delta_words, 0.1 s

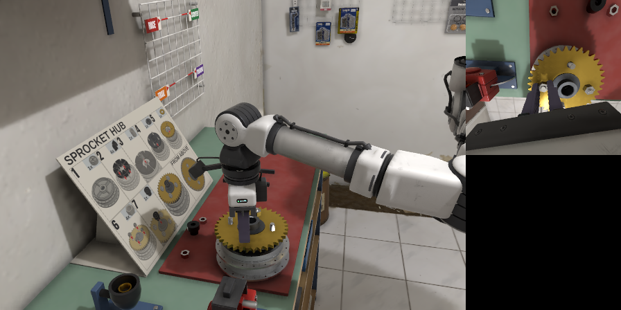R -1 450 608, 0 100 0, 2 0 100, 16. Base. Camera 558, -2 42 91, 100 5 0

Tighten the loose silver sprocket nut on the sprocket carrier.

R right 0 cw 7 open 15
